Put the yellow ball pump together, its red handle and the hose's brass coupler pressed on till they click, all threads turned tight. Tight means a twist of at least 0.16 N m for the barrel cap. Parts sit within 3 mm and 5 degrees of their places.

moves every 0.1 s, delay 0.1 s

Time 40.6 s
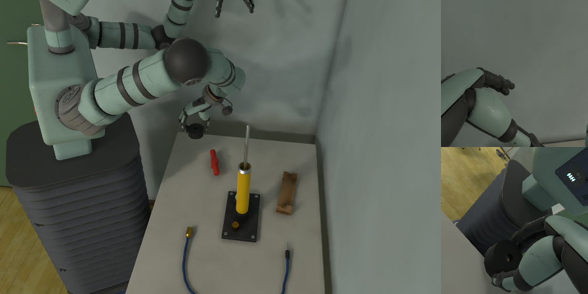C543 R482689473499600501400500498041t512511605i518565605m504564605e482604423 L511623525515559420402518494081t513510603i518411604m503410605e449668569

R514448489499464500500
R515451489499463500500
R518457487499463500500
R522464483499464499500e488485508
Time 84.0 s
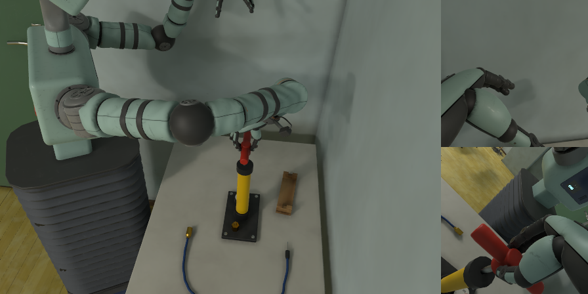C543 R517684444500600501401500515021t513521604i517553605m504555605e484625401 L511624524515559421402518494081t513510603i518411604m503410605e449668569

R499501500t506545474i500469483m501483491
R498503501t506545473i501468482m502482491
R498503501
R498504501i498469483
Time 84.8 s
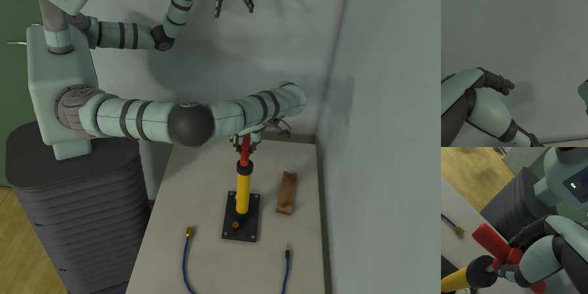C543 R517686444500600501401500515017t512522604i518551605m502553605e484626401 L510623524515559421402518494081t513510603i518411604m503410605e449668569

R499509501
R499509501
hold
hold
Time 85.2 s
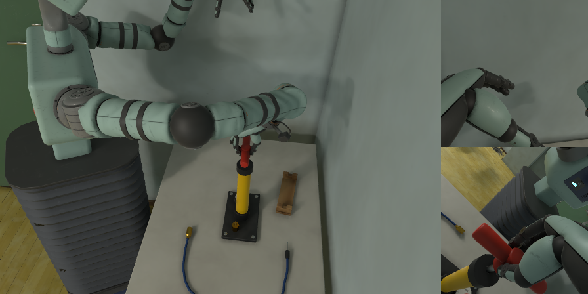C543 R517688444500600501401500515017t512522604i518550605m502553604e485627401 L510623524515559421402518494081t513510603i518411604m503410605e449668569

hold
R499503501t503526490i499484493m501492497
R498499500500500499500t500499500i500499500m500499500
R498499500i499501500m500501500
Rt500499500i499502500m500501500
Ri499502500m500502500
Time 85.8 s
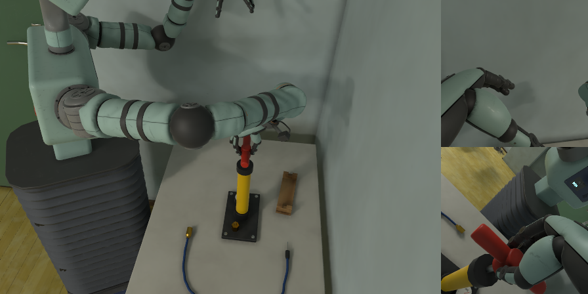C543 R517687444501600501401501515021t512519604i519552605m502554605e484627400 L511624525515559420402517494081t513510603i518411604m503410605e449668569

R498497501t500499500i500502500m500503500
R498489501t501494500i500510500m500509500
R498481501t501491500i500513500m501511500
R498474501t501493500
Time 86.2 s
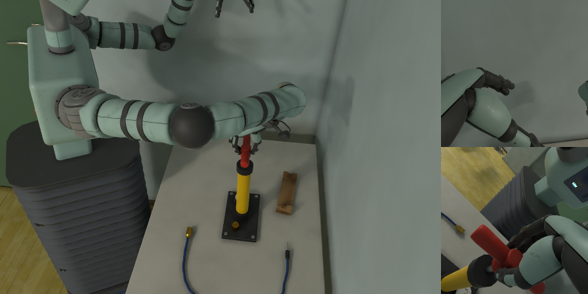C543 R517686444501600501401501515028t512517604i518556605m502558605e484626400 L511623524515559421402518494081t513510603i518411604m503410605e449668569

R498471501t500498500
R498477503500503500500
R497484507500507501500
R494489514500516500500e499498499
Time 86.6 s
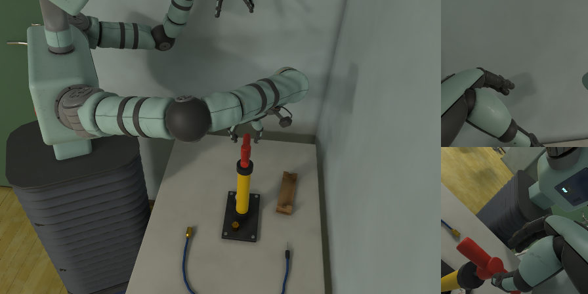C543 R517675444501600501401501517043t513511604i518566605m503567605e482622400 L510623525515559420402518494081t513510603i518411604m503410605e449668569

R492491522499525500500
R490491527500532500500
R489490530500536500500
R489490528500534501500
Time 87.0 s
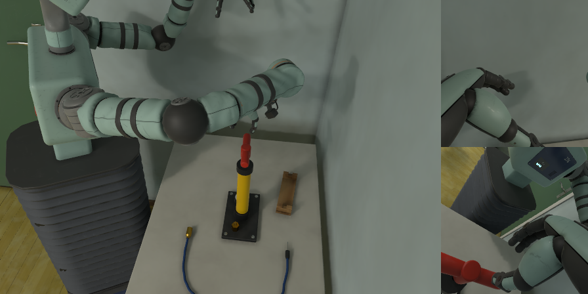C543 R514671453501600500413501550043t513512604i518566605m503567605e481622397 L511624524515559420402517494081t513510603i518411604m503410605e449668569

R491491524501529501500
R493494518501521500500
R495496512501514500500
R497497508500508500500
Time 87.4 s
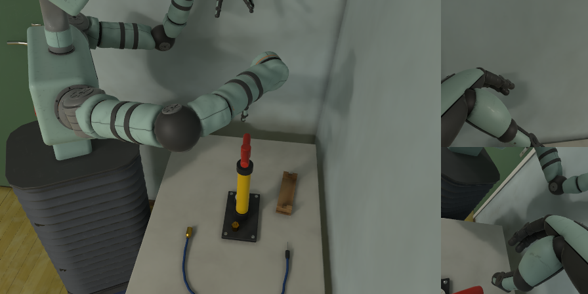C543 R511668463500600499442501581043t513512604i518566605m503567605e478622393 L510623524515559421402518494081t513510603i518411604m503410605e449668569

R497497505500505500500
R497498503
hold
hold
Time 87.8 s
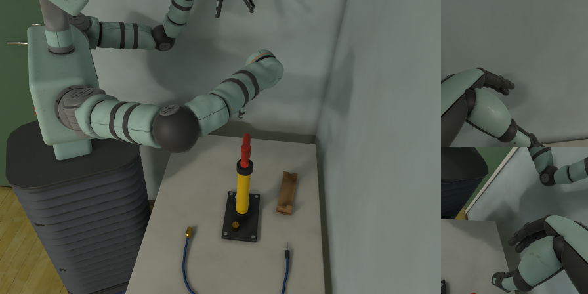C543 R510668465500600499450501586043t513512604i518566605m503567605e477622392 L511624524515559420402517494081t513510603i518411604m503410605e449668569

B500500499
B501501492
B503503479
B505505464
B507507452
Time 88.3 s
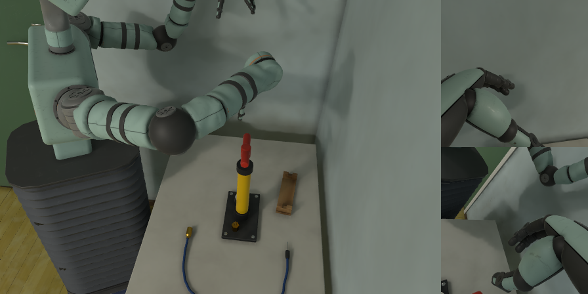C543 R510668462500600499452501588043t513512604i518566605m503567605e475622390 L512623521513559420402518497081t513510603i518411604m503410605e451668568

B508509442
R499498501 B509510434
B510510430
B510510430
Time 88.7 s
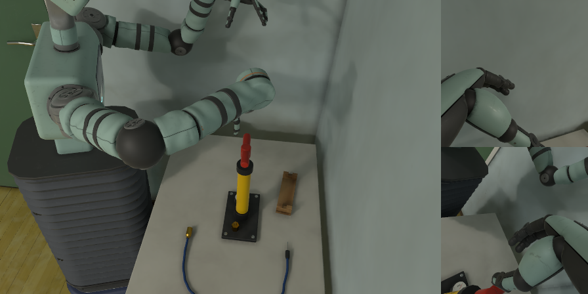C543 R506668446500600499468501595043t513512604i518566605m503567605e459622381 L519624504499559419403517514081t513510603i518411604m503410605e467668560

B509509433
B508508439
B507507448
B505506460
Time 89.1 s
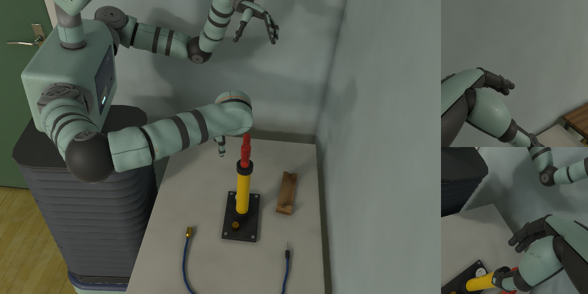C543 R499668429500600499486501599043t513512604i518566605m503567605e438622373 L522624484484559421407517532081t513510603i518411604m503410605e483668547

B503504474
B502502489
hold
hold
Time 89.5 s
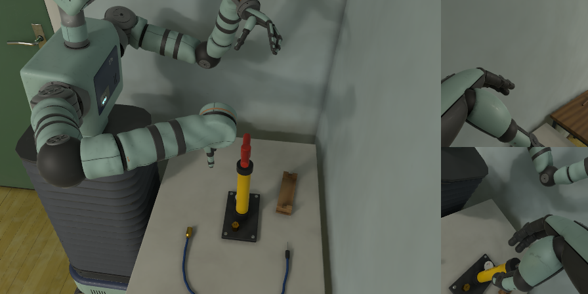C543 R494668420500600500497500600043t513512604i518566605m503567605e429622371 L522623472475559423411518542081t513510603i518411604m503410605e489668541

hold
hold
R497505501501504501500t500505500i499495500m500496500
R495514502502509501500
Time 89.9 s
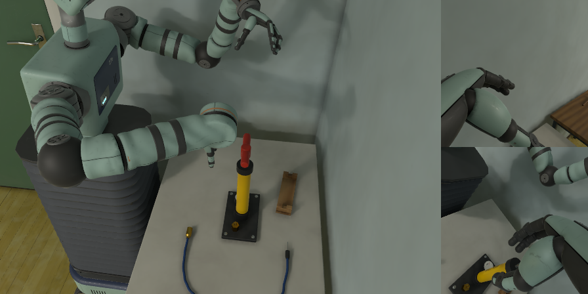C543 R494668420500600499497501600043t513512604i518566605m503567605e430622371 L522624472475559423411517542081t513510603i518411604m503410605e489668541

R493524501504515502500t500505500i500495500m500496500
R490533501506520503500t500504500i500497500m500496500
R488543501507526503500t501511499i500493499
R487549501508530504500t500501500i500499500m500499500
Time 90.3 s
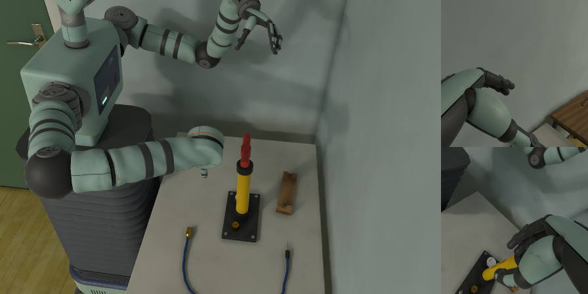C543 R491681420497600507524494597030t513518604i518560605m503561605e424626368 L522624472475559423411517542081t513510603i518411604m503410605e489668541

R486551501509531505500t500508499i500494499m500497500
R485552501508531504500t499497500i500502500m500499500
R485552501508531504500
R485553501509532504500
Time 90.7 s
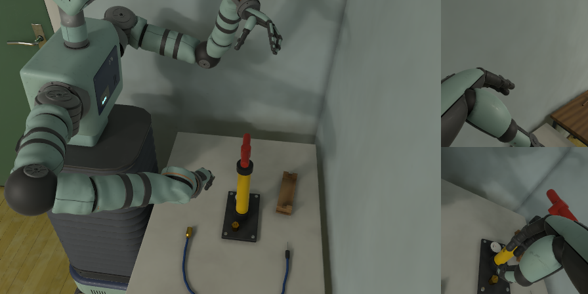C543 R485705421496597522566486574023t513522604i518557605m503559605e415632364 L522623472475559423411518542081t513510603i518411604m503410605e489668541

R485553502509532504500
R485552502508531505500e516515501
R485551501508530505500e516524501
R485550500507530504500e511536500
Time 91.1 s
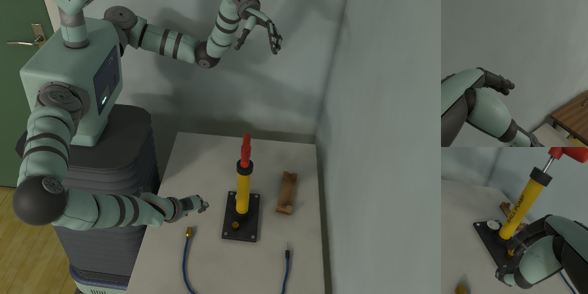C543 R480725422502594535591484538028t512519604i518559605m503559605e416639363 L522623472476559423411518542081t513510603i518411604m503410605e489668541

R487542501506525503500e505539500
R490534501504520503500e500535500
R493523501503515502500e497529501
R494515501502510501500e497520501
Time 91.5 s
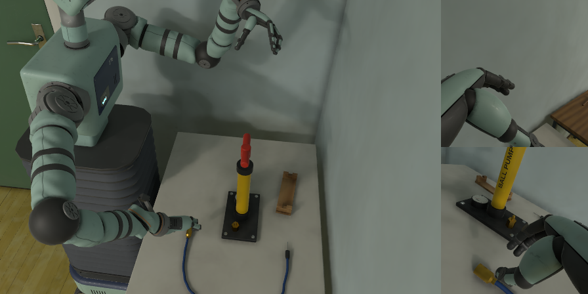C543 R474746422512590542599489496028t512519604i518559605m503559605e419654363 L522623472476559423411518542081t513510603i518411604m503410605e489668541

R496510502501506500500e498514501
R498506502501504500500e498510501
Re499506501
R499499500500501500500
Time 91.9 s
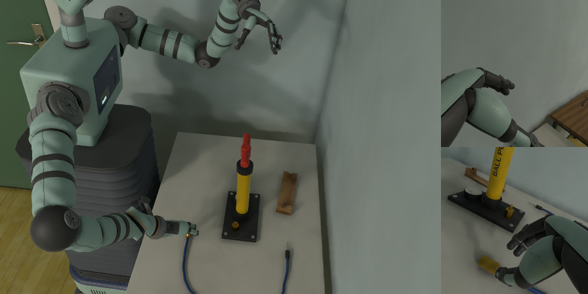C543 R473751422515589543599490487028t512519604i518559605m503559605e417661363 L522623472475559423411517542081t513510603i518411604m503410605e489668541

hold
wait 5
R500499500
hold
hold
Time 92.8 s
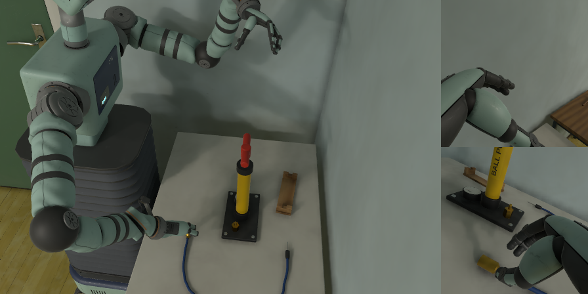C543 R473750422515589542598490486028t512519604i518559605m503559605e417661363 L522624472475559423411518542081t513510603i518411604m503410605e489668541

hold
R500504505
R501511509e500518503
R501513510e498522504
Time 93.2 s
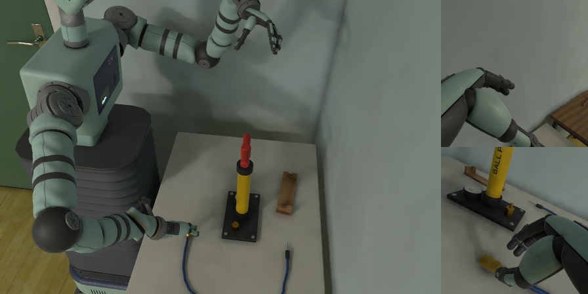C543 R473752423515589542599490486028t512519604i518559605m503559605e417662363 L522623472476559423411518542081t513510603i518411604m503410605e489668541

R501513508e498520504
R502511507
R501509506t500502500i500499500m500498500
R500506505t500504500i500497500m500496500
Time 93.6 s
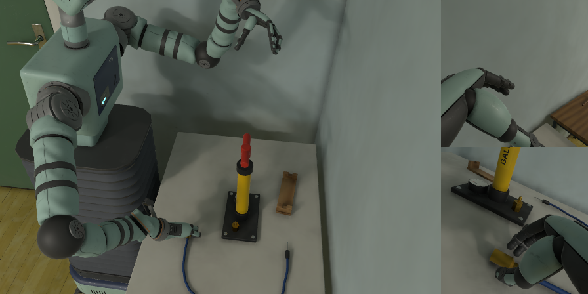C543 R474758426515589543599490486028t512519604i518559605m503559605e416671365 L522624472475559423411517542081t513510603i518411604m503410605e489668541

R500503503
R500501502t500503500i500496500m500496500
Rt500503500
Ri500496501m500496501
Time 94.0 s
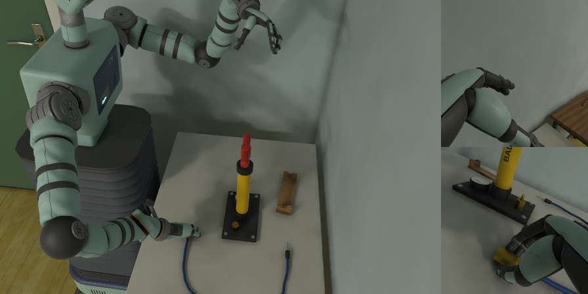C543 R475760427516589542598489486020t513523604i518556605m503556605e417673366 L522623472476559423411518542081t513510603i518411604m503410605e489668541

Rt500503500
Rt500503500i500495500m500496500
Rt500503500i500493499m500495500
Rt500498500i500498499
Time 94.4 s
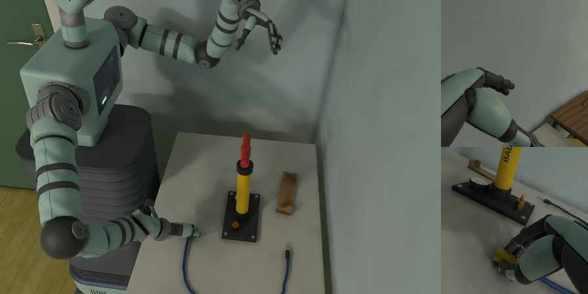C543 R475760427516589542598489486016t513525604i518553606m503554605e417673366 L522624472475559423411517542081t513510603i518411604m503410605e489668541

hold
R498501501m500495500
R498500501
R497499502m500495500
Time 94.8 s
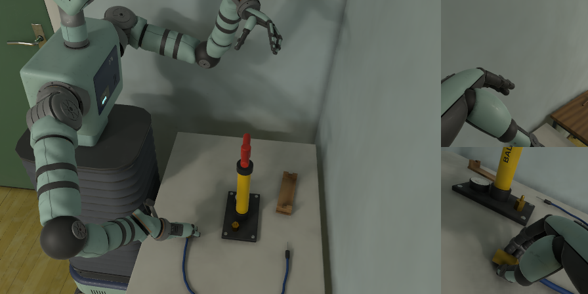C543 R475760427516589542598489486017t513523604i518551605m503552605e417673366 L522624472475559423411518542081t513510603i518411604m503410605e489668541

R490497503498500501500m500495500
R482493504496500501500t501508498i500496499m500498499
R472488507492500501500t501516495i500492497m500497497
R465484509486500502500t501513497i500494498m500498498
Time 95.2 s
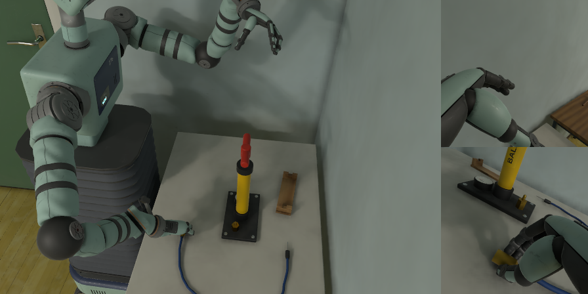C543 R470758428515591538599489487014t513524604i518550605m503550606e416672365 L523624472475559423411517542081t513510603i518411604m503410605e489668541

R466485511481500502500t501513497i499494498m500495498e503502502
R471489513477500502500t502514496i499492497m500494497e509515507
R481490512474497502500t502516495i499491497m501493497e512523511
R490491510474495501500t502518494i499489496m501492496e514527514
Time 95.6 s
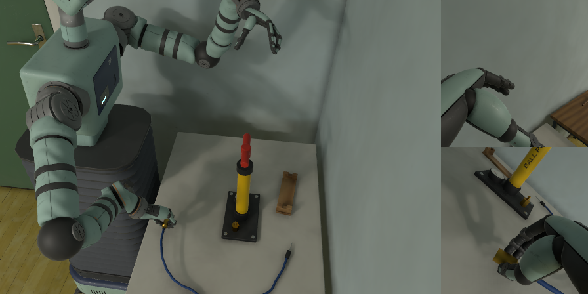C543 R456753431512599509599489490012t513525604i517549605m503551605e416674366 L522623472476559423411518542081t513510603i518411604m503410605e489668541

R500491509475494500500t502519493e516527517
R508492508475492499500e517526519
R511492507475491498500e516524520
R512492506475491497500e515522520
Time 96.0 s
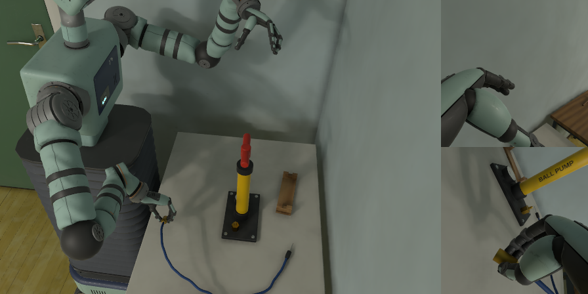C543 R457750433513595472599488506012t513526604i517549605m504551605e422685372 L522624472475559423411517542081t513510603i518411604m503410605e489668541

R513492506475491497500t501512496i501492497m500494497e514520520
R513493505475490498500
R514493505476489497500
R517494504478488497500i499493497
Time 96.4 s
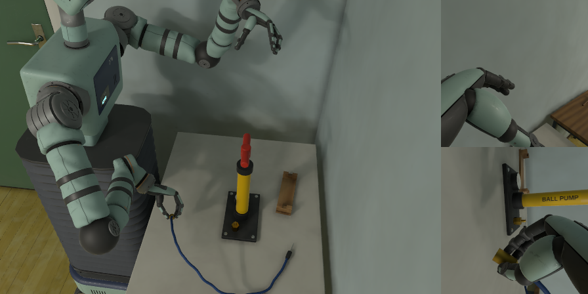C543 R464746434523578442596491525012t513525604i518549605m503551605e428694381 L522624472476559423411518542081t513510603i518411604m503410605e489668541

R520494502479486497500e526492511
R523495501481484496500
R528496500485481496500
R532496498489478496500t501514496i500492497
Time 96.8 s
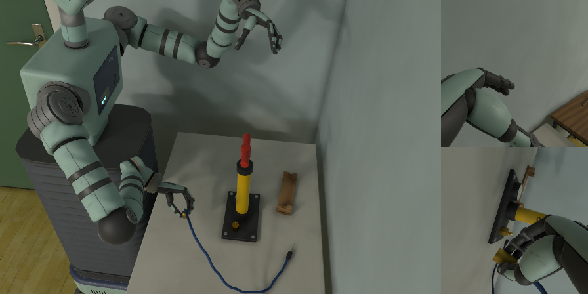C543 R474744435542556429587497549012t513525604i517549604m503550605e438692386 L522624472476559423411518542081t513510603i518411604m503410605e489668541

R535497495494476497500t501516495i500491497m500494497e538447503
R537498494497475498500t501518494i499489496m500493497
R538498494497474500500t501519494e521452501
R537498494498474501500t501518494e510461497
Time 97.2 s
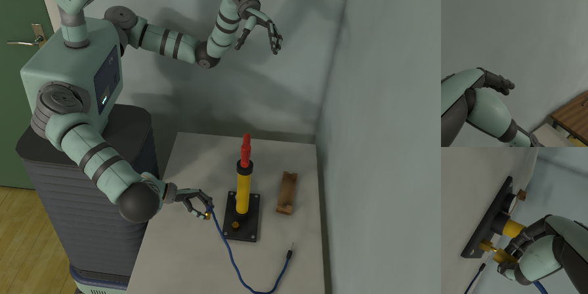C543 R492743433569546445563499578012t513526604i517550605m503550605e453671387 L523624472476559423411517542081t513510603i518411604m503410605e489668541

R534498495498477501500e502471494
R529498496498480501500e499481494
R521498497499484501500e499488496
R513498499499489502500e499493498
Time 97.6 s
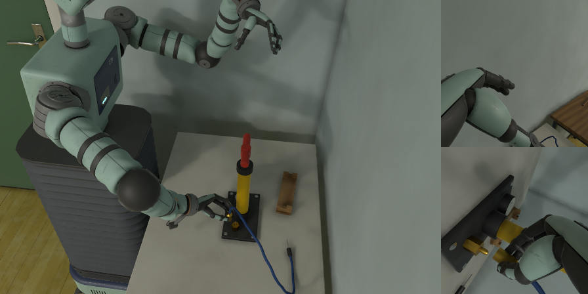C543 R507743431583546469534502594012t514526604i517550605m503550605e455658385 L522624472476559423411518542081t513510603i518411604m503410605e489668541

R508498500499493501500t499518494e499496499
R505498501500496500500e499500499
Re499501499
hold
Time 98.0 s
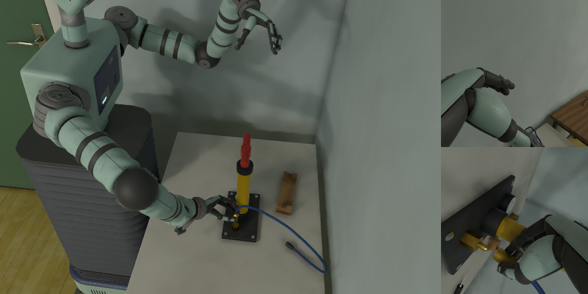C543 R510743431586546477524504597012t513526604i517550605m503550605e455656384 L522624472475559423411518542081t513510603i518411604m503410605e489668541

hold
hold
hold
hold
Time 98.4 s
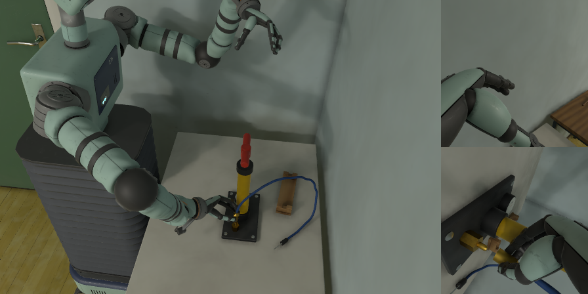C543 R510743431585546477524503597012t512526604i517549605m503551605e454656384 L522624472475559423411517542081t513510603i518411604m503410605e489668541

hold
hold
hold
hold
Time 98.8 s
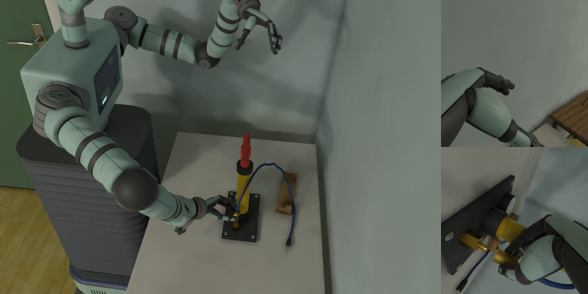C543 R510743431585546477524503597012t512526604i517549605m503551605e454656384 L522624472475559423411518542081t513510603i518411604m503410605e489668541

hold
hold
hold
hold
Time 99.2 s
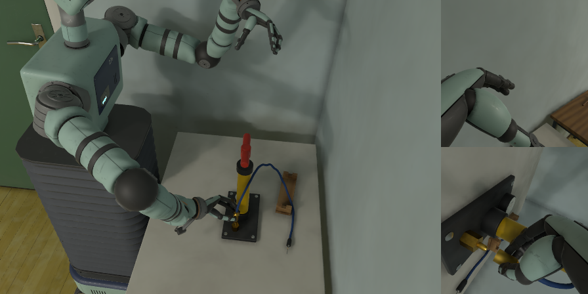C543 R510743431585546477525503597012t512526604i517549605m503551605e454656384 L522624472475559423411518542081t513510603i518411604m503410605e489668541

R499500501
R499502501e499505499
R500503501e497508498
R500503501e496507497
R499503500e498508500
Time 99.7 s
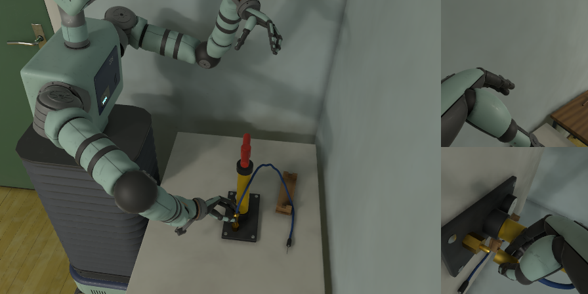C543 R510745431585547477525503597012t512526604i517549605m503551605e454658383 L522624472475559423411517542081t513510603i518411604m503410605e489668541

R499504500e500506501
R499503501m501492496e501505502
R499504501t500515495i501491497m501493497e501505502
R499504501t500512496i501493497m501494497e500506502
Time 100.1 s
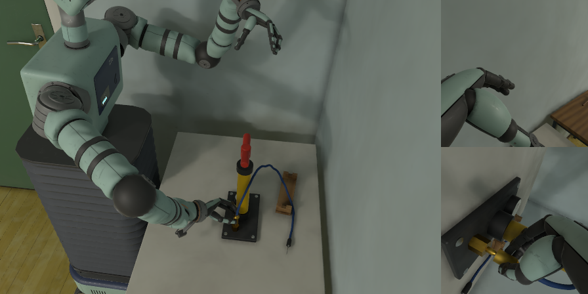C543 R511747431585546477525503597012t512526604i517549604m503551605e453661383 L522624472475559423411518542081t513510603i518411604m503410605e489668541

R498504501501500500500
R498503501502500500500i499493498
R498503500502500499500
R498502500
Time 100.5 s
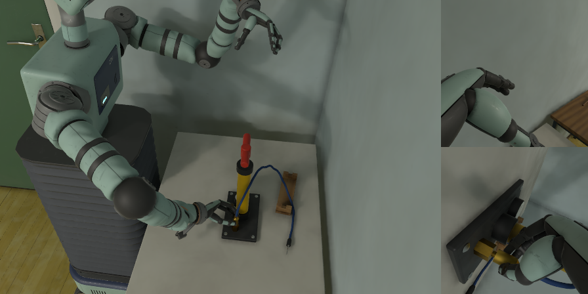C543 R510749431585547477524502597012t511525604i518549604m504551605e453663384 L523624472475559423411518542081t513510603i518411604m503410605e489668541

R499500500501500500500
hold
Rt502514496i500492497m500493497
Rt503516495i500490496m500492497
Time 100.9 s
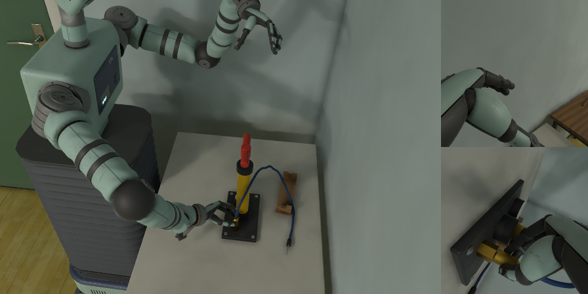C543 R510750431586547478525500597012t511525604i517549605m504551605e452664383 L522623472476559423411518542081t513510603i518411604m503410605e489668541

Rt501508498i500495498m500496498
Rt499500500i499500500m501500500
Rt500499500i499501500m500501500
Rt500499500i500502500m500502500
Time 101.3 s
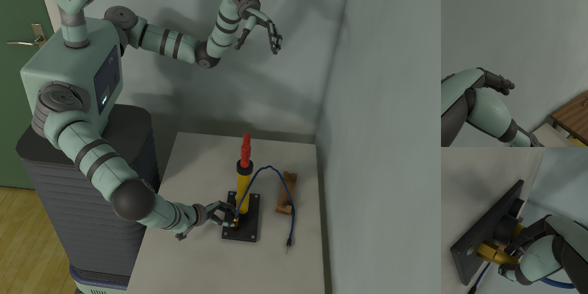C543 R510750431586547478525500597013t511525604i518549605m503551605e452664383 L522624472475559423411518542081t513510603i518411604m503410605e489668541

Rt500498500i500502500m500502500
Rt500497500i500503500m500503500
hold
R499498501t501499500i500503500m500503500
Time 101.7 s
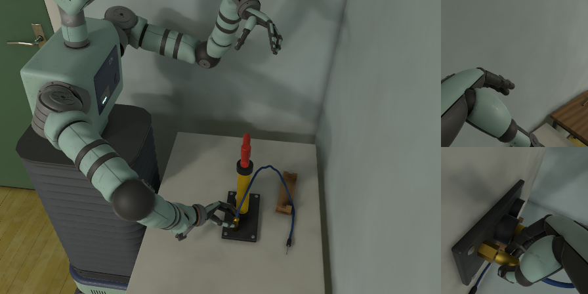C543 R510750431586547478525500597019t511522604i517553605m504554606e452665383 L522624472475559423411517542081t513510603i518411604m503410605e489668541

Ri500503500
Rt501500500
Rt501500500i501502500
hold
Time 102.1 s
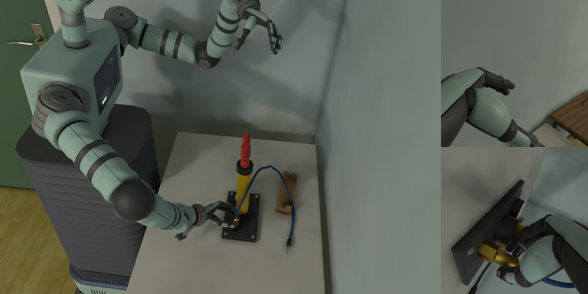C543 R510750431586547478525500597023t511521604i517556605m503557606e452665383 L522623472475559423411518542081t513510603i518411604m503410605e489668541

R500497501500500503500
R500494500502500509500
R501491500504500515500
R502490500504500518500e501476496
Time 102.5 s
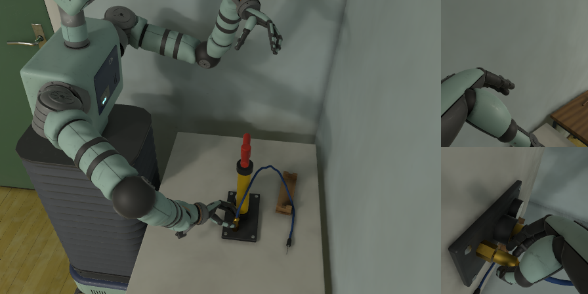C543 R510749431581555479524500597023t512521604i518557605m503557606e452662383 L522624472475559423411518542081t513510603i518411604m503410605e489668541

R503489500505500520500
R503489500505500521500
R503490500505500520500
R502492501504499517500
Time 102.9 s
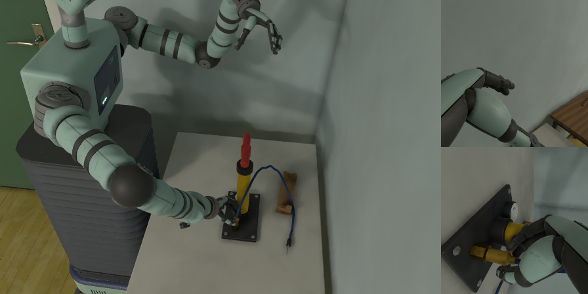C543 R511746430560578485524500597023t512521604i518557605m503557606e453651382 L522623472476559423411518542081t513510603i518411604m503410605e489668541

R501493500503500513500
R501494500502500508500
R500496500501500504500
hold
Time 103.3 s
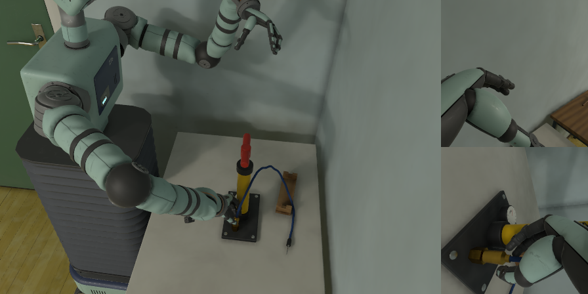C543 R511744430546588489524500597023t512521604i518557605m504557606e452649381 L522623472475559423411518542081t513510603i518411604m503410605e489668541

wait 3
R499499502
Rm500500499
hold
R500498502
hold
hold
R501498503t501504500i500496500m500497501
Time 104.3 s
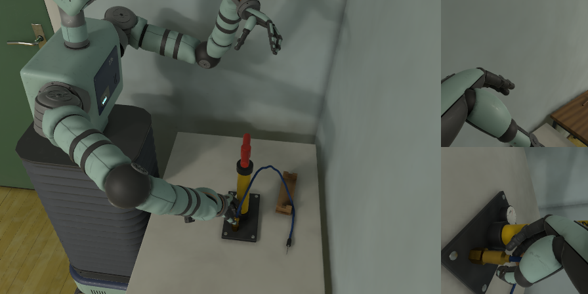C543 R511744430546588489524500597023t512521604i518557605m504555604e452649381 L522623472475559423411518542081t513510603i518411604m503410605e489668541

R501498504499501501500
R501498503t500504500i500496500m500496500
Rt500504500i500496500m500495500
R500499501500500500500i500496500m499496500
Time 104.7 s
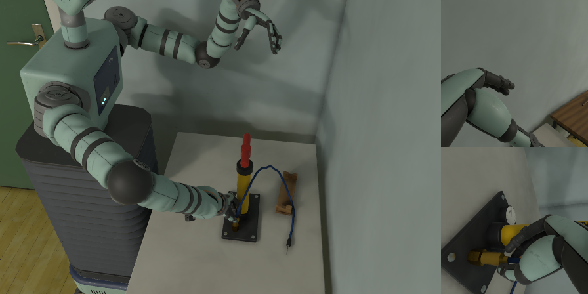C543 R512744431545588488525501597014t513525604i518553605m504551605e453648382 L522623472476559423411518542081t513510603i518411604m503410605e489668541

Rt500504500i500496500m499496500
R499498501t500504500i500496500m500495500
Rt500502500i500496500m500495500
R499498501t500498500i500495500m500496500
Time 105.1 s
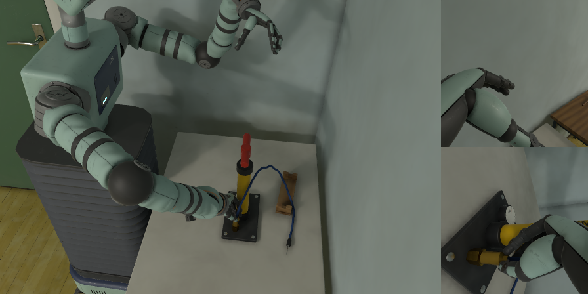C543 R512744431545589488524500597006t513529605i518549605m503545605e453649382 L522624472475559423411518542081t513510603i518411604m503410605e489668541

Rt501509498i499495498m500498499
R498499500t502522491i499487494m501494496
R497499500t502520493i499489495m501495497
R497500500
